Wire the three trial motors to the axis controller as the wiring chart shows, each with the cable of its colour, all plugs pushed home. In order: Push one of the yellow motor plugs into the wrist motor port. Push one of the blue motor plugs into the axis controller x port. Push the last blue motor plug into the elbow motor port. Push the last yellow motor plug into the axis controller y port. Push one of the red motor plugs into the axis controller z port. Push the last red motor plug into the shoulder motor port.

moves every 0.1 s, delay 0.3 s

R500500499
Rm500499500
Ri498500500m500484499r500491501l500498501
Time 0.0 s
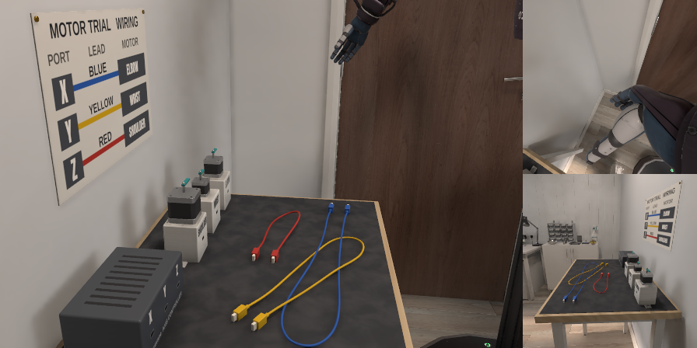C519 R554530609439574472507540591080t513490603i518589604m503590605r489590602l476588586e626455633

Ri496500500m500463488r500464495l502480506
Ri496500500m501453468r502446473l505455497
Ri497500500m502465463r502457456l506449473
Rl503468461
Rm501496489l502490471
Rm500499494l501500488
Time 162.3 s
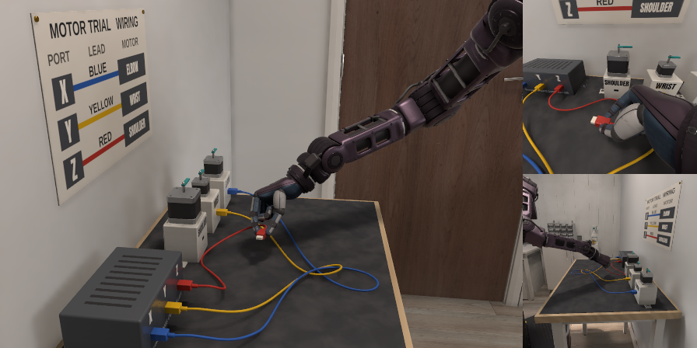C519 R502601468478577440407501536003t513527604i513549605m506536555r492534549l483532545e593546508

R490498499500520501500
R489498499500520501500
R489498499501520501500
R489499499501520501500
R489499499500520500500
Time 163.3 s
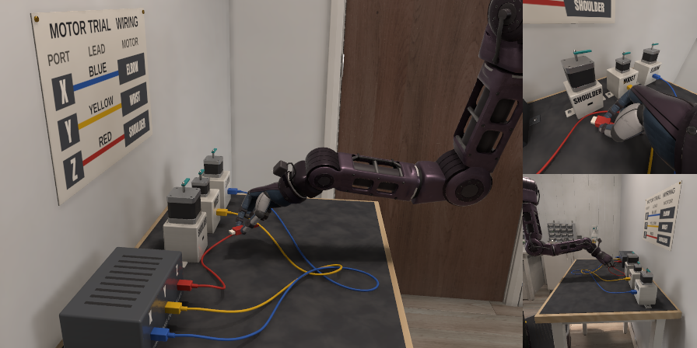C519 R492601471444577469454502589003t513527604i513549605m506536555r492534549l483532545e596573466

R491501499500520501500e478496494
R491502500501519501500e477496489
R491504500501519500500e476496481
R492506499500519500500e475495477
R492510499500517500500
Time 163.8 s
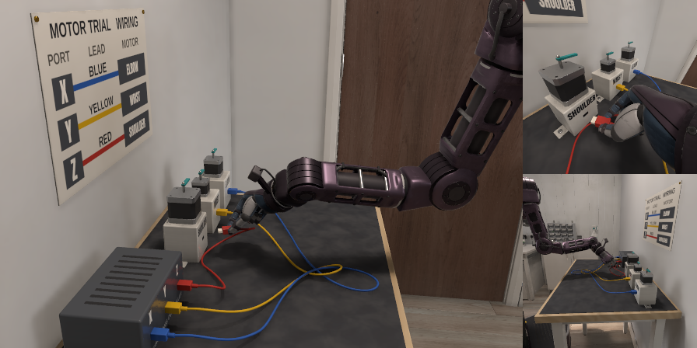C519 R487602472437577491487501599003t513527604i513549605m506536555r492534549l483532545e586572460

R492512499500514500500
R495507499500508500500
hold
R501499500
hold
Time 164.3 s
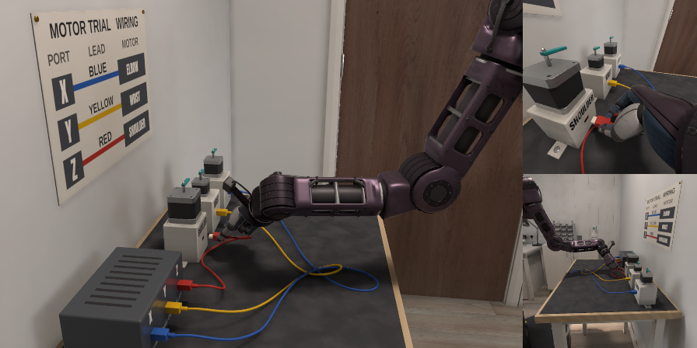C519 R482606472437577510516501599003t513527604i513549605m506536555r492534549l483532545e575569450

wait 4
R501499500
hold
hold
R500500500
R497501500501502499500
R494502499501503499500
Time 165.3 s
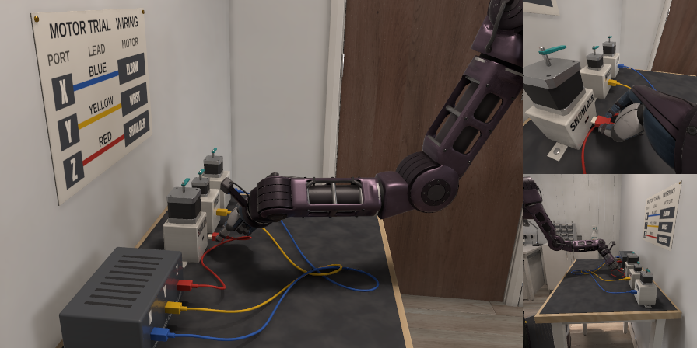C519 R482606473437577510517501599003t513527604i513549605m506536555r492534549l483532545e573569449

R494502499
R495500499500501500500
R497499500500501500500
R497499500499501500500
R497499500498502500500
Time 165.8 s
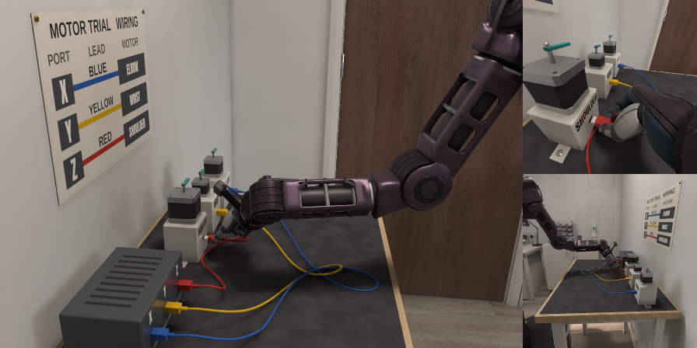C519 R480608473438577512519500598003t513527604i513549605m506536555r492534549l483532545e570567448

R497500500498502501500
R498500500499502501500
hold
R498499499500500500500
hold
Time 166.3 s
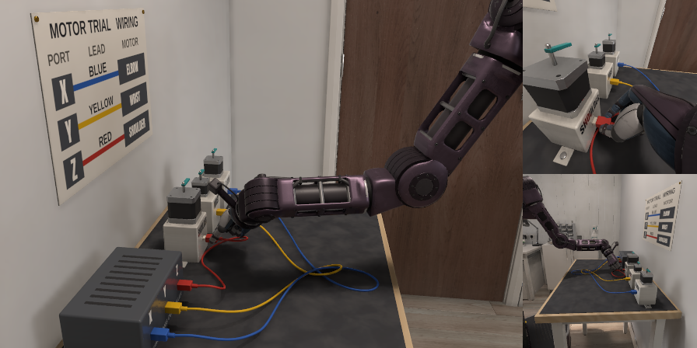C519 R478608473438577513522502597003t511528604i513550606m506536555r492534549l483532545e567566448

hold
hold
R497500498499502501500
R496500498498504501500
R494500497497505501500
R492500497497505501500
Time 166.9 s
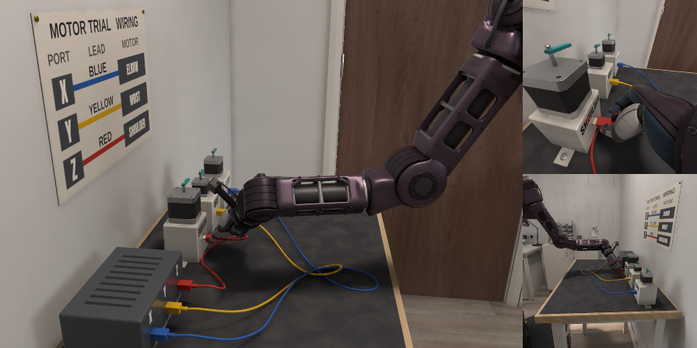C519 R478607473438578513523502597002t510528604i513550606m506536555r492534549l483532545e567566448

R490500497497504501500
R489500497497503501500
R488500497497503501500
R489500497498502501500
hold
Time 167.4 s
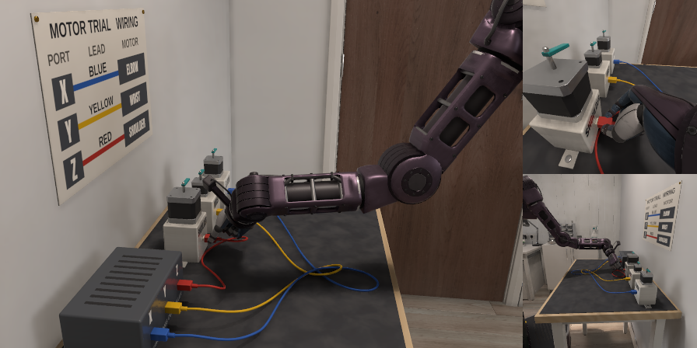C519 R477607473438577514531507595002t508529604i513550606m506536555r492534549l483532545e563563446

R493501497
R496501498502497500500
R500501498504494500500
R502500499504493500500
R503500499504494499500
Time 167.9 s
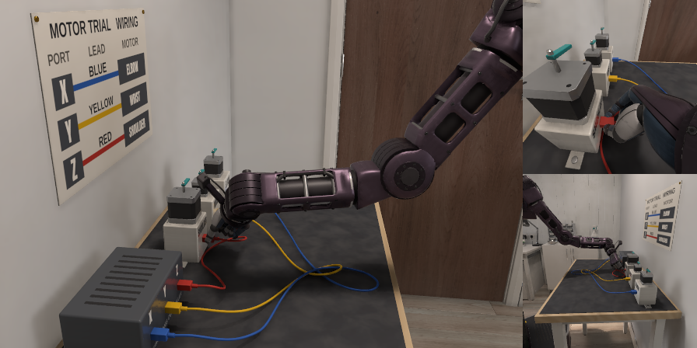C519 R475607473439578515535509593001t506531603i513552606m506536555r492534549l483532545e560561445

R503500499
R502500499501498500500
hold
hold
hold
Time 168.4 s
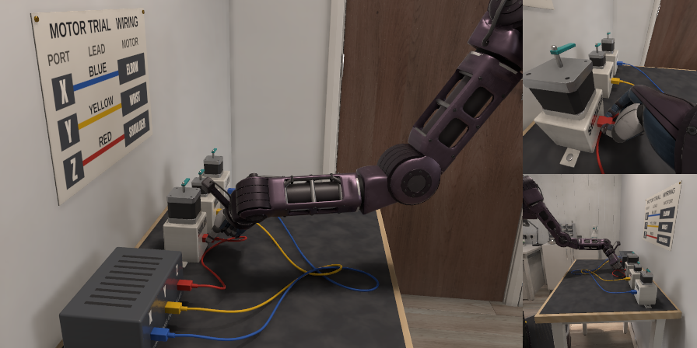C519 R476607473439578514526503596002t510529603i513551606m506536555r492534549l483532545e564564446

hold
hold
R502499500
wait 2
Rt504520492i504477490l499500500
Rt501507498i501492498l499500500
Rt500499500i500501500l501500500
Rt500497500i499503500l501500500
Rt500496500i499505500
Rt502484500i500516499m500500502r500500502l500500502
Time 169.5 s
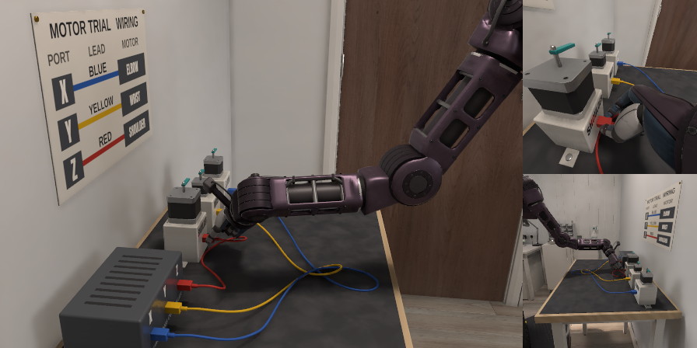C519 R476607473438577514526504597003t510528604i513551606m506536555r492534549l482532545e565564447

Rt502486500i500513499m500501503r500498503
Rt502491500i500508499m500500503l500500502
Rm500500505r500500502
Rr500500502l500500501
Rl500500501
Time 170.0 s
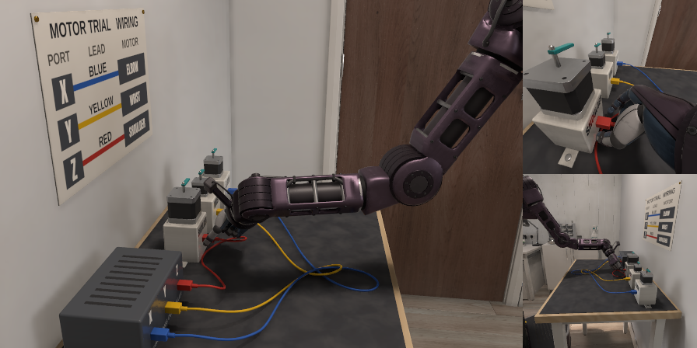C519 R477607473438577514526504597025t512513604i513566605m506537558r492533552l482532547e565565447

R501499499l500500501
R503497499r500501501
R509487498l500501501
R515474496r500501501
R515460496e513507489
R510452497500500499500l500500501e505502477
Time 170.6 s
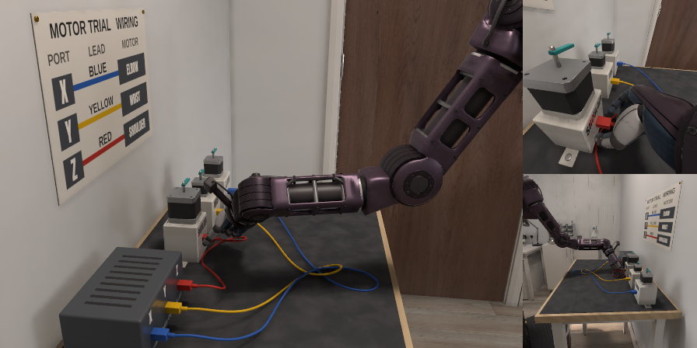C519 R477607473438577514526503597026t512513604i513566605m506537562r492533554l482532549e565565447

R507447498e497495467
R506447499500500498500e491489460
R508449499500500498500e487484457
R509453499499500497500e485481459
R510463499499500496500e486479465
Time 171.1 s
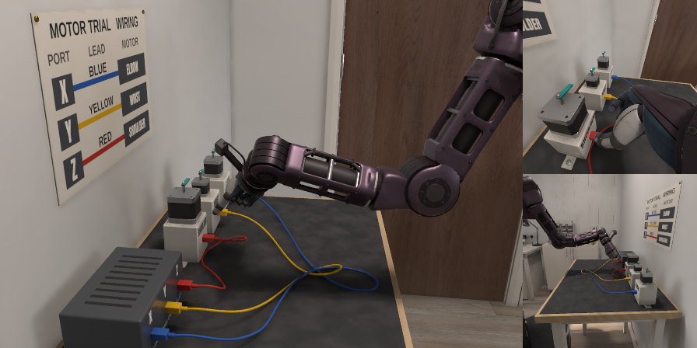C519 R482587471439578513525504597026t512513604i513566605m506537562r492534555l482533550e570567438

R510473498499500496500e488481472
R507485498499500497500e493488483
R504495499e497495494
hold
hold
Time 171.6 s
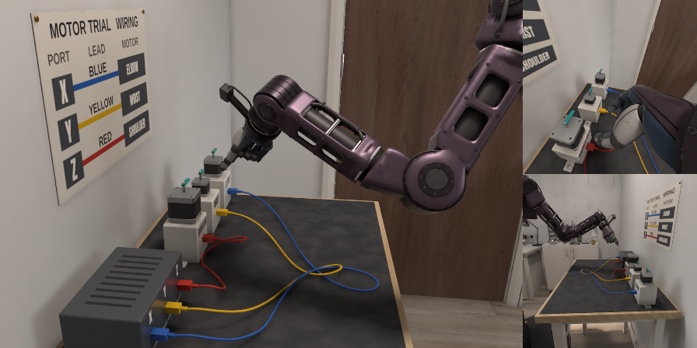C519 R487566471443582510525505597026t512513604i513566605m506537562r492534555l482533550e564558419

hold
R501499499
hold
hold
hold
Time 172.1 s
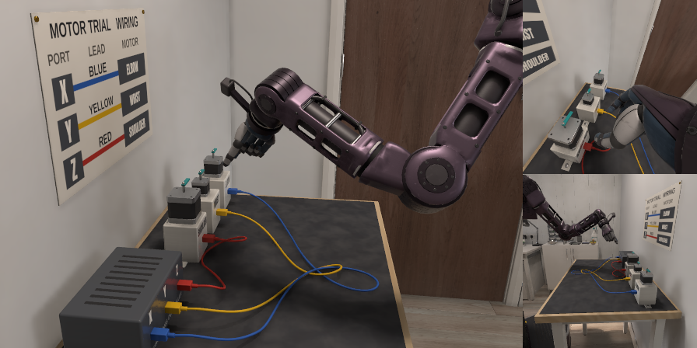C519 R488565471444582510525505597026t512513604i513566605m506537562r492534555l482533550e563556418

hold
hold
hold
hold
hold
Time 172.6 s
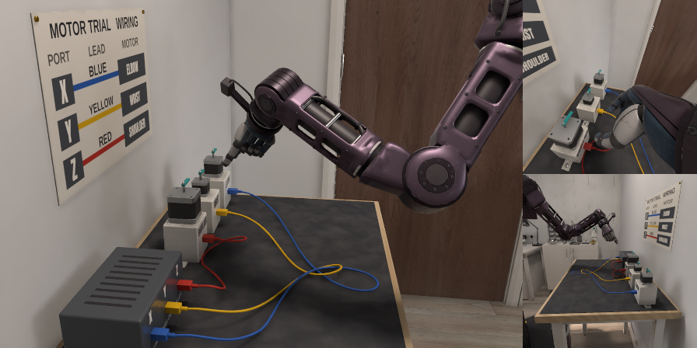C519 R488565471444582510525505597026t512513604i513566605m506537562r492534555l482533550e563556418

done
